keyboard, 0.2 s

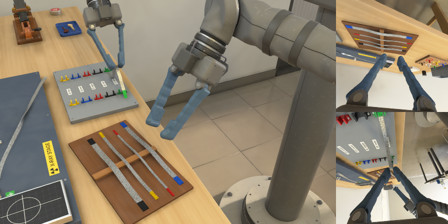R -145 428 804, 28 76 -59, 91 0 42, 9. L -13 404 501, -50 79 -36, 59 0 -81, 34. Camera 520, 0 59 80, 100 0 0

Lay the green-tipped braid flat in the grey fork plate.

R> f9 w3 i1
